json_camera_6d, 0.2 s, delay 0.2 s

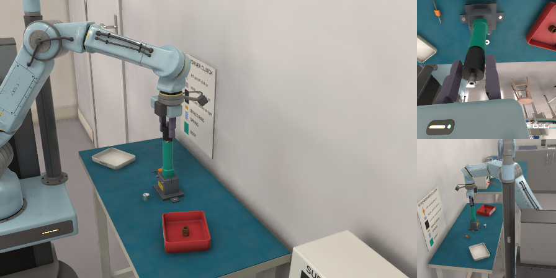R -104 -18 1174, -4 91 42, 59 36 -72, 37. Base. Camera 669, 3 -91 -41
{"arm": {"position": [-0.104, -0.018, 1.174], "rotation": [0.809, -0.217, 0.547, 0.587, 0.363, -0.724], "gripper": 0.037}, "base": [0.000, 0.000, 0.000]}

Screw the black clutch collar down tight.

{"arm": {"position": [-0.097, -0.024, 1.185], "rotation": [0.046, -0.418, 0.907, 0.998, 0.056, -0.025], "gripper": 0.037}, "base": [0.000, 0.000, 0.000]}
